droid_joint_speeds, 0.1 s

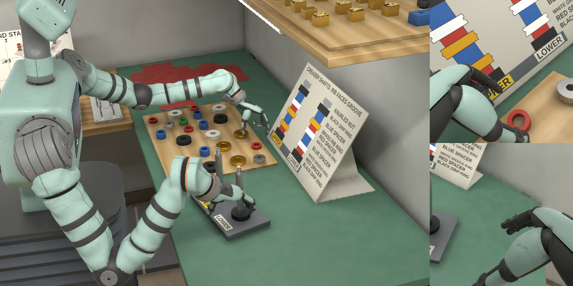R joints 20 13 11 129 77 -131 68, 441 -220 967, 0 34 -94, 100 0 0, 81, tips 13 -10 103, 18 89 104, 3 90 105. L joints 41 38 -8 61 83 -72 17, 620 331 867, -4 -38 -93, -100 10 0, 42, tips 13 -2 105, 12 -77 105, 5 -36 62. Torso joints 272. Base. Camera 293 -1304 1765, 10 87 -49, 99 -15 -6

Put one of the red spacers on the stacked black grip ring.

[0.00, 0.00, 0.00, 0.00, 0.00, 0.00, 0.00, 0.00, 0.000, 0.000, 0.000, 0.000, 0.000, 0.000, 0.000, 0.000, 0.000, 0.01, -0.05, 0.01, -0.15, -0.01, 0.08, -0.15, 0.47, 0.000, 0.000, 0.000, 0.000, 0.000, 0.000, 0.000, 0.000, 0.000, 0.000, 0.000, 0.000, 0.00]
